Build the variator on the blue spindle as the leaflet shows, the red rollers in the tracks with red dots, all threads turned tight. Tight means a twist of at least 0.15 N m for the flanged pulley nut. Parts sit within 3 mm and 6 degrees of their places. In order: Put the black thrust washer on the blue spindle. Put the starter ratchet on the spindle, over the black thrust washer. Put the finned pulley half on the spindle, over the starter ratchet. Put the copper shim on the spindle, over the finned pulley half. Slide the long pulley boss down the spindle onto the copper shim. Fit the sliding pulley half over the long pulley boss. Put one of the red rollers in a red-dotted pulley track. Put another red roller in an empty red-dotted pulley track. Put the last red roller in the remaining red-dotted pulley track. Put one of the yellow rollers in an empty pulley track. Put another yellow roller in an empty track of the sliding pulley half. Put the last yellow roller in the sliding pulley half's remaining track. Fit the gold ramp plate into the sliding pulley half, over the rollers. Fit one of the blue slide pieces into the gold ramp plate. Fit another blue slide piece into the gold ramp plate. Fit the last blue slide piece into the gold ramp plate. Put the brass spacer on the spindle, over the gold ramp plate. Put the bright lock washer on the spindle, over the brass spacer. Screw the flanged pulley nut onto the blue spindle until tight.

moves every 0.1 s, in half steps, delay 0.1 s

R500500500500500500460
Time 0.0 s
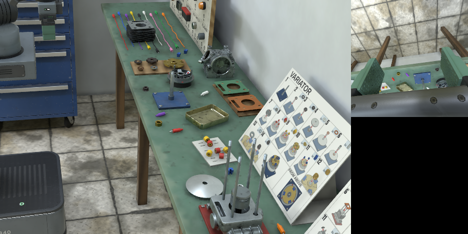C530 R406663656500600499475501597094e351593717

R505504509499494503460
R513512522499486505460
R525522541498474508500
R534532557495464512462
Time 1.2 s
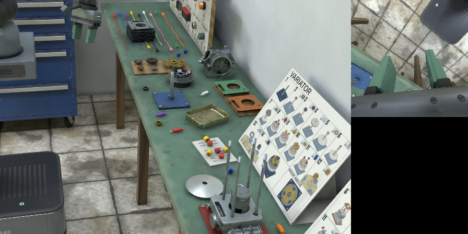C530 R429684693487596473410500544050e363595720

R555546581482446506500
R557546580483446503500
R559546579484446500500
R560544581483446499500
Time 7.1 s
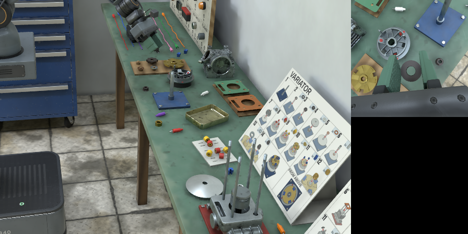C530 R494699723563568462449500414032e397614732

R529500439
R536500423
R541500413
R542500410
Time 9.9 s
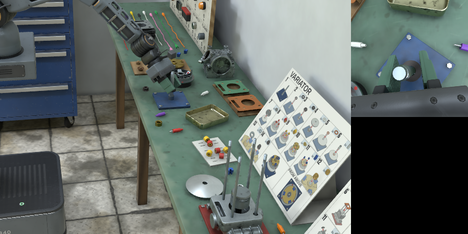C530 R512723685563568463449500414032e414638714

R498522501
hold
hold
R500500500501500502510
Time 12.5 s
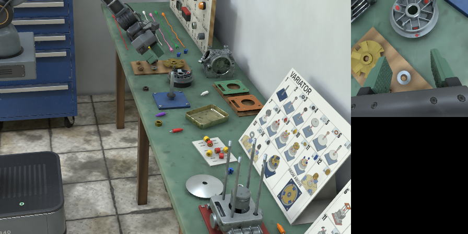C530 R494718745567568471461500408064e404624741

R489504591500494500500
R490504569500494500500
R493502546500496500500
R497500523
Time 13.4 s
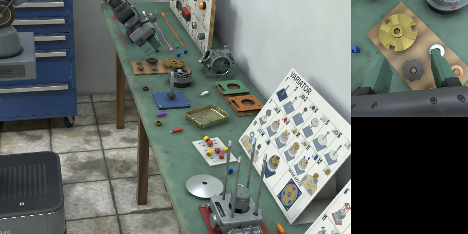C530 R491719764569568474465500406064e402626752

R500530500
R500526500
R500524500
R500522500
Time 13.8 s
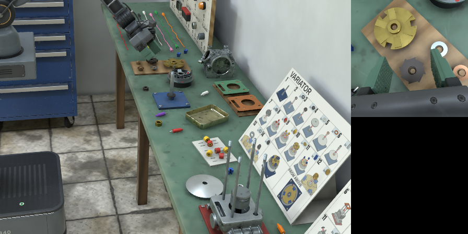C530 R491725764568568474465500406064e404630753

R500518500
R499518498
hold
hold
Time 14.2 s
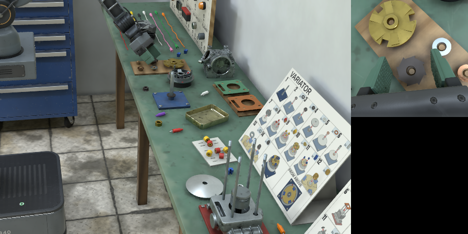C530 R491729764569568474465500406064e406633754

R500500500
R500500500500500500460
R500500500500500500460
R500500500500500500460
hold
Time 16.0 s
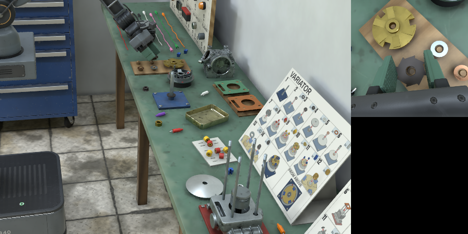C530 R491724764568568474464500407045e405630753

R514426452500516500500
R515418440500520500500
R516418430500522500500
R520426420500524500500
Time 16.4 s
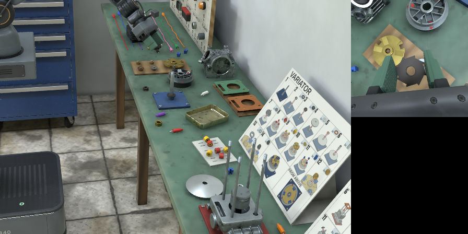C530 R494707752564568466453500412045e401622747

R522442412500524500500
R523458402498524501500
R524474395498526501500
R525486394499526498500
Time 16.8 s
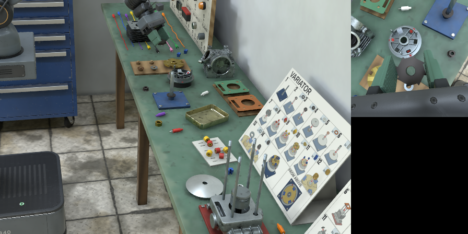C530 R499695732556569454437500422045e400619739

R527498393499524498500
R524504392500526500500
R524510392500528500500
R524512395499528498500
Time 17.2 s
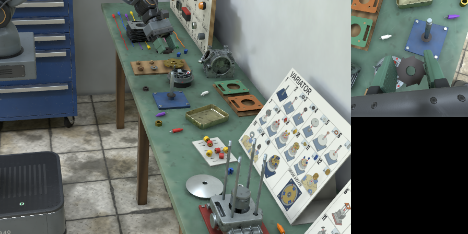C530 R505695708546569444423500437045e406624731

R522514403499528498500
R519516414500526500500
R513514436498520501500
R508510458497514499500
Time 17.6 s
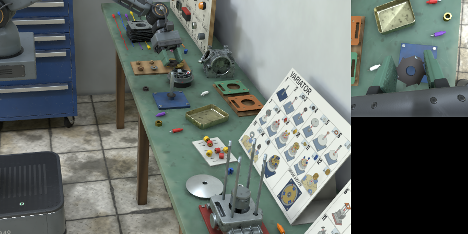C530 R510699687534569436411500454045e413635723

R505502481
R501500495
R500500500500500500500
hold
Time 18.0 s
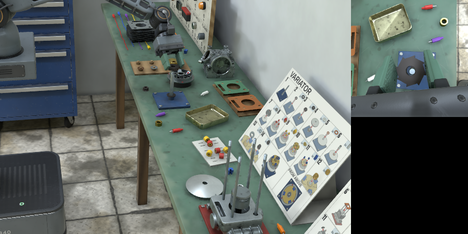C530 R511699683531568434409500458045e416640721

hold
R499508503
R499516503
R498518501
R500514500
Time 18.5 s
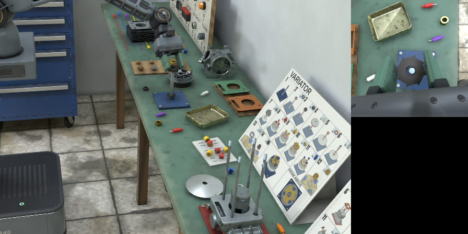C530 R511701684531568434409500458045e416641721

R500512500
R500514500
R500514500
R500516500
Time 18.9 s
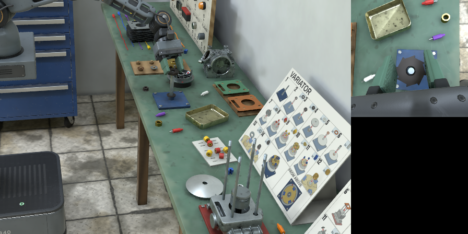C530 R511705684531568434409500458045e416642721

R498526501
R498538501
R500546500
R500550500
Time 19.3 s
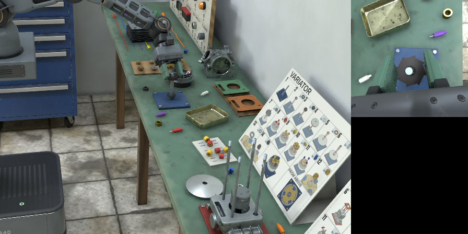C530 R511711684531568434409500458045e418645721

R500550500
R498548501
R498544501
R498536501
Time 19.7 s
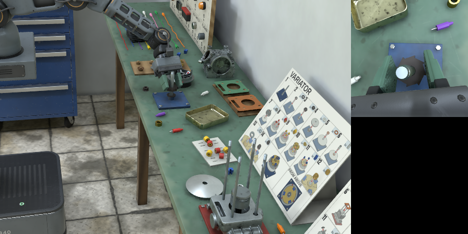C530 R511722684531568434409500458045e420652721

R498520501
hold
hold
R498500501500500500511
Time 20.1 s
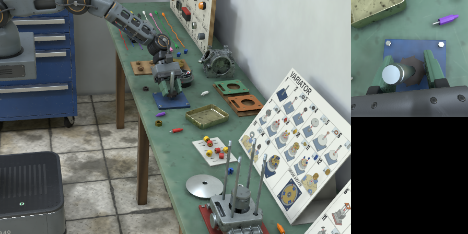C530 R511727684531568434409500458045e420655721

hold
hold
hold
hold
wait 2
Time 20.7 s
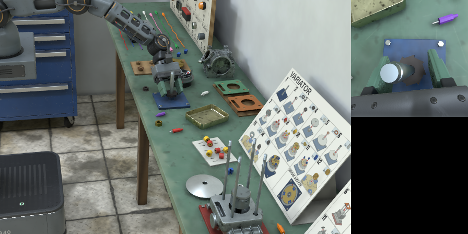C530 R511727684531568434409500458056e420655721

hold
R496488509
R491476520
R488462530
R485454537
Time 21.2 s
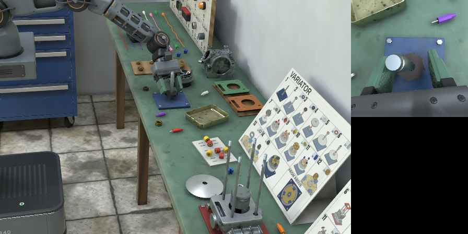C530 R510724686531568434409500457056e420651722

R485448534
R489450528
R493458516
R497470507
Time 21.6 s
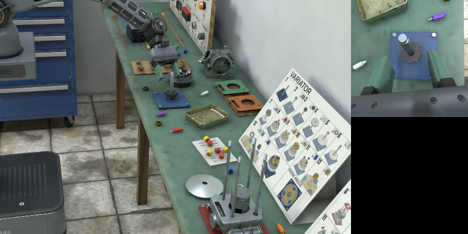C530 R507713693532568434410500457056e416641725

R500484500
hold
hold
R500500500
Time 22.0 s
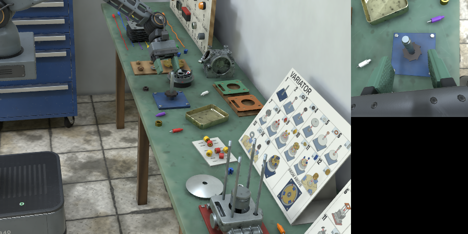C530 R506709694531568434409500458056e415638726

hold
B500500505
B500500513
B500500522
R499500503 B500500531
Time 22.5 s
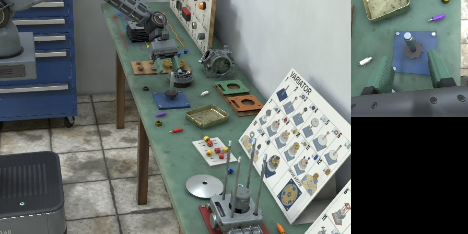C530 R507709697532568434410500456056e415638727

B500500539
B500500547
R501500502 B500500554
B500500560
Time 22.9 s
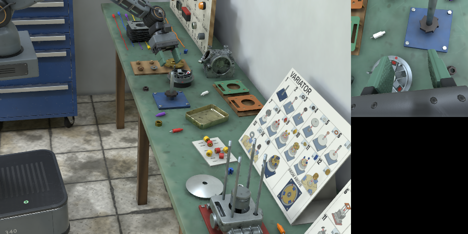C530 R508709718540568438416500446056e414638737

R499500503 B500500565
B500500570
B500500574
B500500577
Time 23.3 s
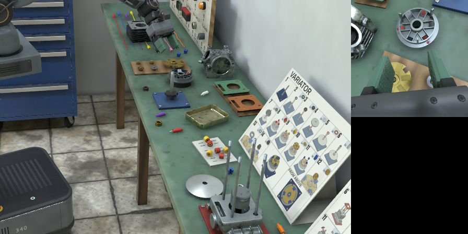C530 R505709753551568447428500431056e409639754

B500500579
B500500581
B500500581
B500500580
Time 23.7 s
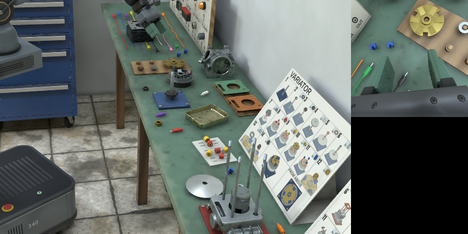C530 R492709795562568461447500415056e399639772

B500500577
B500500574
B500500571
B500500566
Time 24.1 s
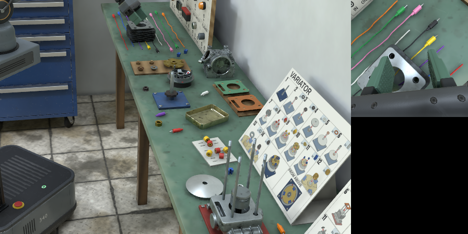C530 R470709831570568477468500405056e385639787

B500500560
B500500553
B500500546
R502500499 B500500539
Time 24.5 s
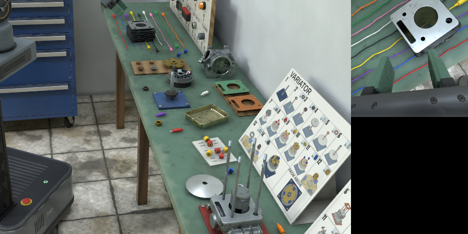C530 R447709856573568491487500401056e371639796

B500500531
R502500499 B500500522
R502500499 B500500513
R503500498
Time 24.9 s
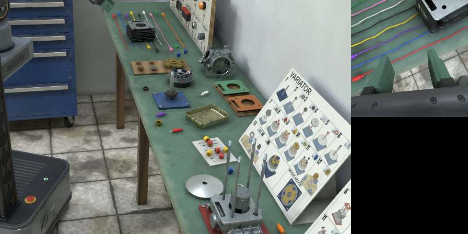C530 R433709867573568498497500400056e363639800

B497500503
B491500507
R499498498 B485500513
B479500519
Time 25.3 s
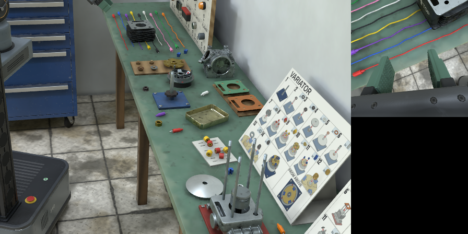C530 R430710867573568499499500400056e362639799

B473499524
R497498499 B468499529
B463499532
B458499536
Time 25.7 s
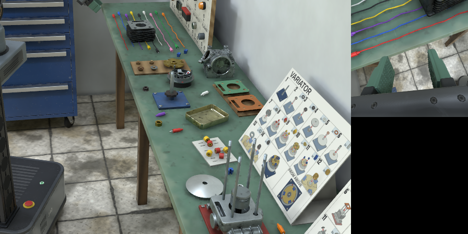C530 R417709863573568505506500400056e354638790

B453498541
B449498546
R498500501 B445497548
B441497551
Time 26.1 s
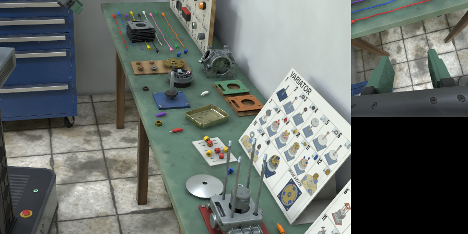C530 R395709852572568514518500402056e342638772

B438497554
B435497556
B432496559
B431496561
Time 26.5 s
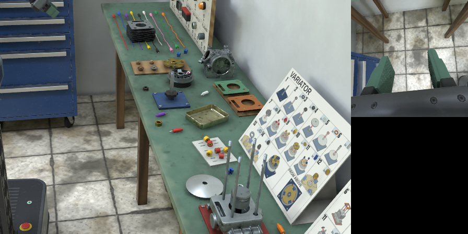C530 R369709834569568525535500406056e330639746

B430496561
B429496561
B428496562
B428496563
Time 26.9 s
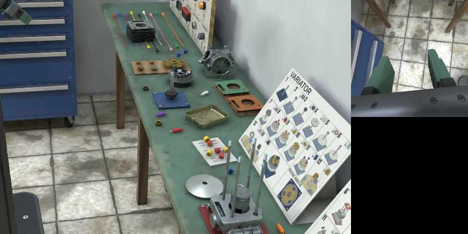C530 R343709809563568538552500415056e321639715

R500500500 B428496562
B430496562
B431496560
B433496558
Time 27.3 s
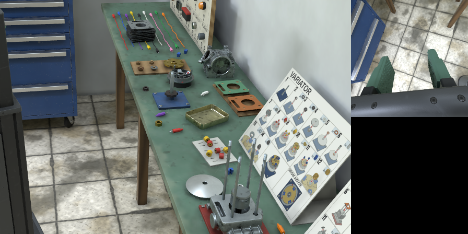C530 R322709778554568550568500426056e319639682

B436496555
B439496553
B442497549
B446497546
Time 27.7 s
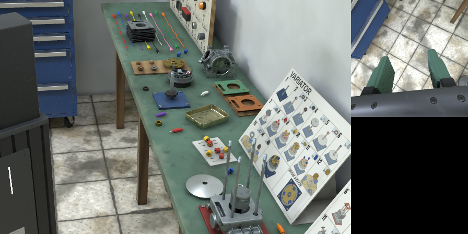C530 R308709747544568559580500440056e322639652

R501500502 B450497543
B454497539
R501500502 B459498533
B464498529
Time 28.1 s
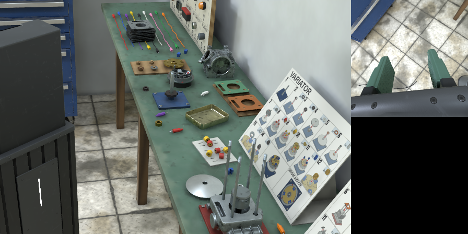C530 R301709721536568564587500451056e329639629

R501502502 B470498525
B475499520
B481499513
R502500503 B487499509
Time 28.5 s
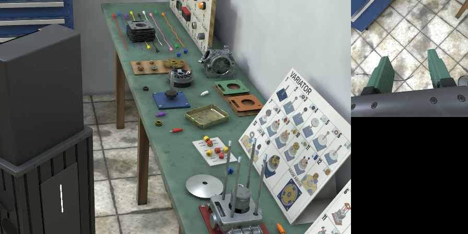C530 R299709705530568567591500459056e335638616

B493499506
R500502500 B496499502
B494499497
B487499490
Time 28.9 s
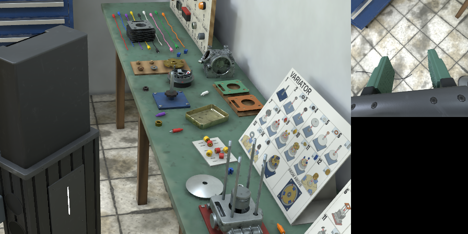C530 R300709702529568567592500460056e337638612

B479500481
B471500470
R504500502 B464501462
B457502455
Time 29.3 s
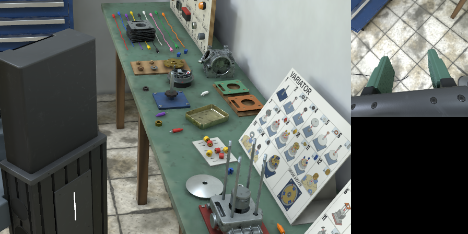C530 R313709700531568566590500457056e347638609

R503498501 B451502450
B445503447
R502498499 B440504443
B437505440
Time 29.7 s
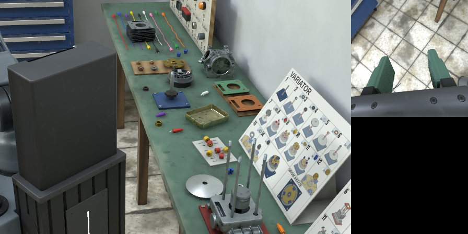C530 R350709697540568562584500446056e372638603

B434505440
B431505440
B430505440
B430505440
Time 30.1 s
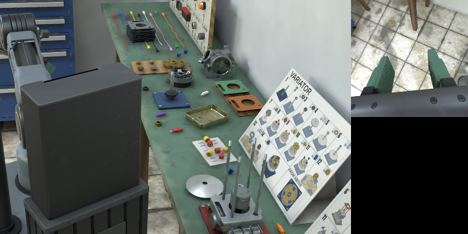C530 R401709685550568553573500432056e405638589

B431505442
B433505445
B435505448
B439504452
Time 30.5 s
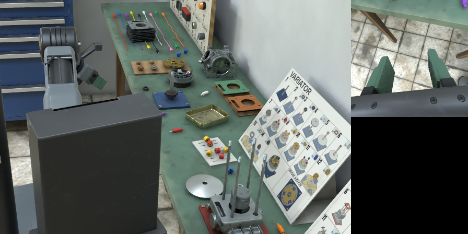C530 R450709663559568543559500419056e436638568

B443504456
B448503459
R498500501 B454503464
B461502469
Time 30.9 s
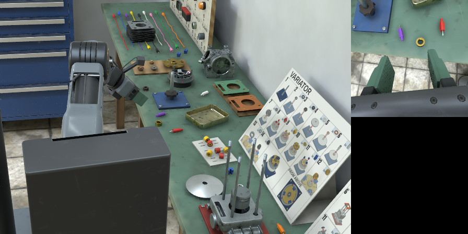C530 R486709638565568534546500411056e458638546

B467502475
B475502481
R498500501 B483501488
R497502502 B491501496
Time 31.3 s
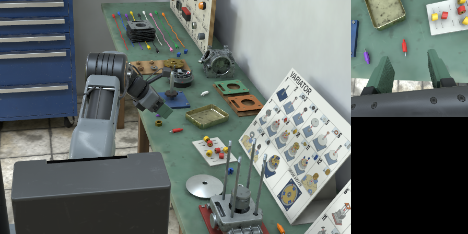C530 R506709621568568528538500407056e469638532

hold
hold
hold
hold
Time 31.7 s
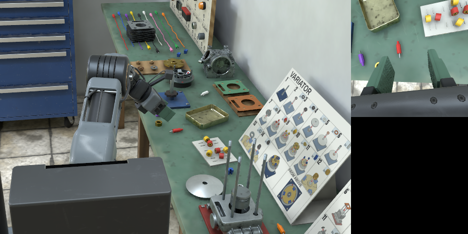C530 R506709619568568528538500407056e470638530

R506502487499510505480 B500500500
R515506470496522509500
R522510454497532514500
R526514442495542519500
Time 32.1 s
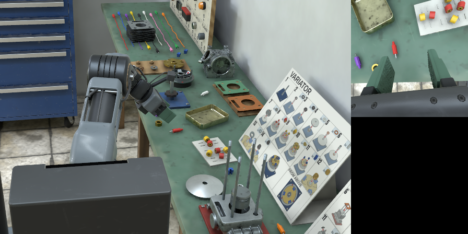C530 R508710616567571522530500405056e471638530

R530516433497548523500
R533516429498552524500
R531514428501552525500
R531514430504552526500
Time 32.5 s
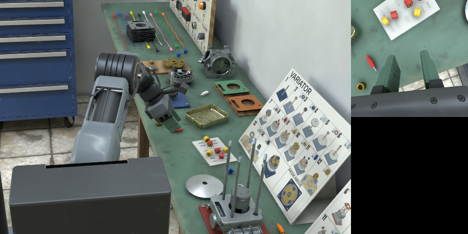C530 R514713602558581498495501400036e476636528

R531514430505554525500
R529516432507554524500
R528516434512552523500
R530514433515552521500
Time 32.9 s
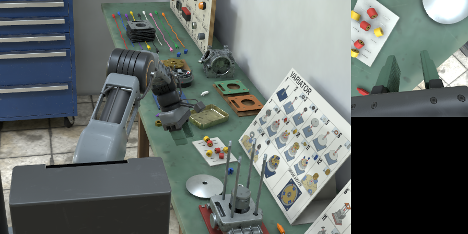C530 R521717587537591482456500410036e484631524

R531512435516552519500
R530512438516552519500
R530514438519552517500
R531514439520552514500
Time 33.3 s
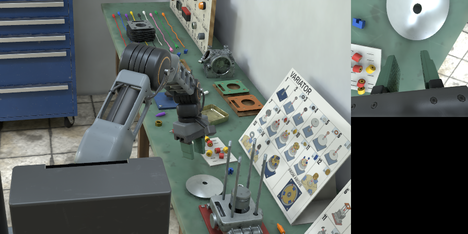C530 R528720572515598483424500435036e493625517

R529510443519548512500
R525510452517540509500
R519508465514530503500
R513504476510520501500
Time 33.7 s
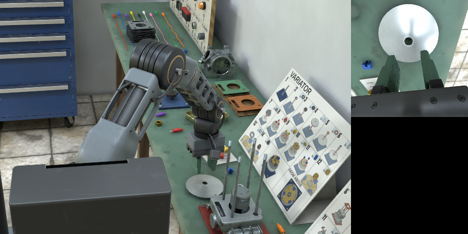C530 R535723560501600495406500466036e499619508

R506502487504510502500
hold
R500500500500500500500
hold
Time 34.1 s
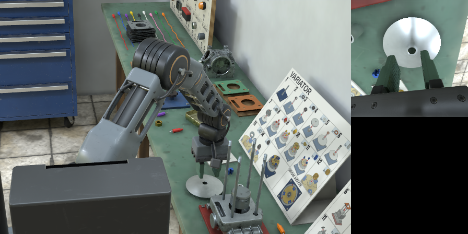C530 R537724557500600500403500475036e501618506

R500500500
R498504501
R496516500
R495530499
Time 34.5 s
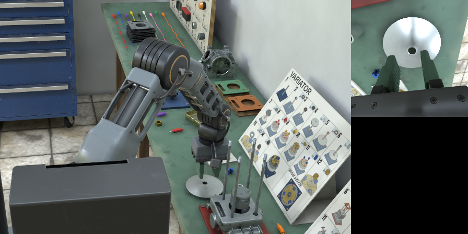C530 R537724557500600500403500475036e501618506

R496532498
R497526499
R497518499
R500514500
